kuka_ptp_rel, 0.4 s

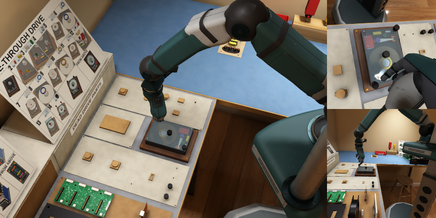R joints -47 52 91 37 -133, 456 379 104, 60 0 -80, -80 0 -60, 49, tips 15 3 124, 15 90 125, 6 44 74. Torso joints 740. Base. Camera -340 606 1145, 59 -19 -79, -31 -95 0

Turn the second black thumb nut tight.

PTP_REL {A1 0.96, A2 -0.79, A3 2.19, A4 -1.42, A5 -29.06}
GRIP(48.3)
